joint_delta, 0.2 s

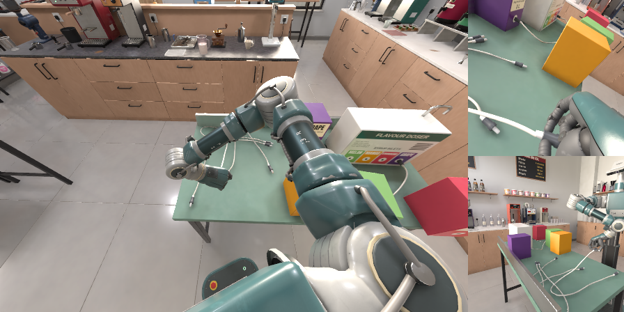R joints 89 20 -117 105 -94 102 24, 425 -101 122, 16 -7 -98, -42 -91 0, 2, tips 17 35 106, 19 59 107, 7 45 62, -10 43 56, -22 42 51. Torso joints 833. Base. Camera 123 -32 686, 56 -24 -80, -40 -92 0

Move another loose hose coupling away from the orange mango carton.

R475425501409534486521498t501510495i501491495m500500501r500500501l501499501 B500500500
